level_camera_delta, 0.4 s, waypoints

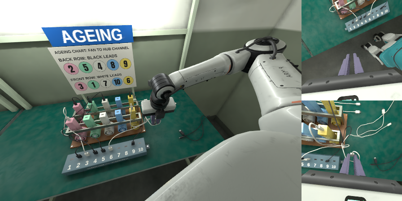R 22 425 312, -5 97 22, 98 0 20, 15. L -384 226 -13, 0 100 0, 100 0 -4, 14. Base. Head -31 42. Camera 567, 0 67 74, 100 0 0

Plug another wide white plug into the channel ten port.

R449528430531494506485 L500500500 B500500500 E500500
